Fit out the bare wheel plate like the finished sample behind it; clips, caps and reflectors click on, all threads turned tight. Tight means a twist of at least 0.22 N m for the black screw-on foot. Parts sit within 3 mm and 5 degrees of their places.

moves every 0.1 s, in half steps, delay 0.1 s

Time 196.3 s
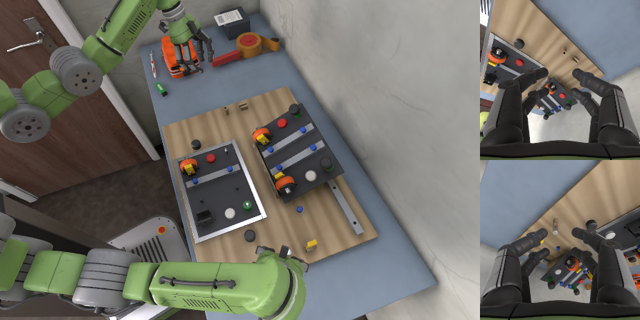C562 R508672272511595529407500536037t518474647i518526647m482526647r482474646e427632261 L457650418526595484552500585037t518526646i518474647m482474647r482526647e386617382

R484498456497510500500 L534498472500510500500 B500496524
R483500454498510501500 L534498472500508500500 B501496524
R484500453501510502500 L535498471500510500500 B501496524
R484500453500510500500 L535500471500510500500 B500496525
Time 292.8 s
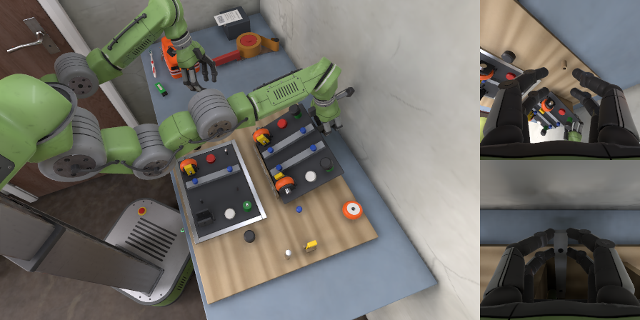C562 R558695385524597508534499406015t519486645i518517646m482516646r482485645e472628348 L457672419526595484552500585037t518526646i518474647m482474647r482526647e374631393

R501496486
R495504488498500504500
R486512493495500509500
R481520495493500516500
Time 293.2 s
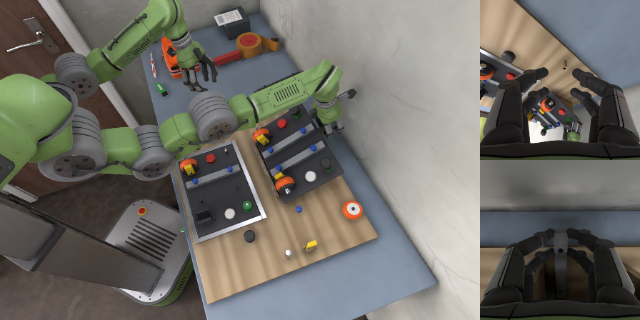C562 R559695383524597508534500406015t519486645i518517646m482516646r482485645e472629347 L457672419526595484552500585037t518526646i518474647m482474647r482526647e374631393

R481526495494500521500
R486518496496500514500
hold
hold
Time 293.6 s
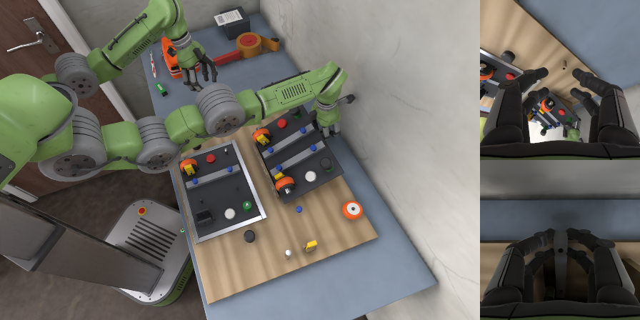C562 R556700383514599504534500406015t519486645i518517646m482516646r482485645e476625349 L457672419526595484552500585037t518526646i518474647m482474647r482526647e374631393

hold
hold
hold
R496496498
hold
